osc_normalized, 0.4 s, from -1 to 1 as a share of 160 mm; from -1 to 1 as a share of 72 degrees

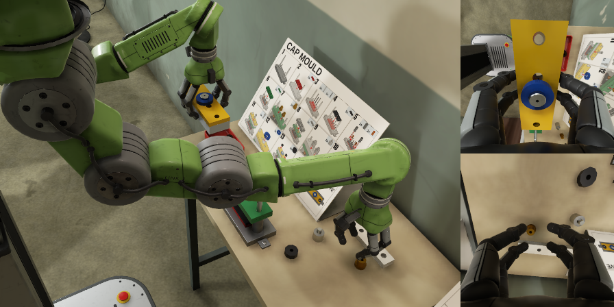R 590 -374 80, -1 1 -100, -13 99 1, 31, tips 18 -24 146, 18 24 147, -18 24 146, -18 -24 147. L 454 95 184, 0 1 -100, 100 -3 0, 49, tips 18 33 146, 18 -32 146, -18 -32 146, -18 33 146. Base. Camera 35 -767 920, 37 63 -68, 87 -48 2

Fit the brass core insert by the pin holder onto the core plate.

[0.006, -0.048, -0.143, 0.001, 0.001, 0.007, 0.50, 0.000, 0.000, 0.000, 0.000, 0.000, 0.000, 0.000, 0.000, 0.000, 0.000, 0.000, 0.000, 0.004, -0.010, -0.004, 0.000, 0.000, 0.000, 0.46, 0.000, 0.000, 0.000, 0.000, 0.000, 0.000, 0.000, 0.000, 0.000, 0.000, 0.000, 0.000, 0.000, 0.000, 0.000]
